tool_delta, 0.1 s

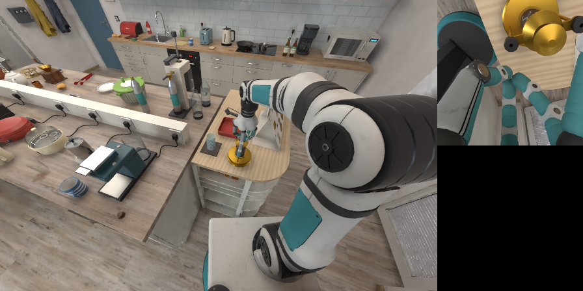R 123 523 494, 2 100 2, 100 -2 3, 3, tips 0 -9 145, 112 -36 130, 7 7 146, -7 7 146, -112 -36 130. Base. Camera 777, 0 76 65, 100 0 0

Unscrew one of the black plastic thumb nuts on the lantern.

R500500500500500500501t500498502i502500498m499502501r501502501l498500498 B500500500
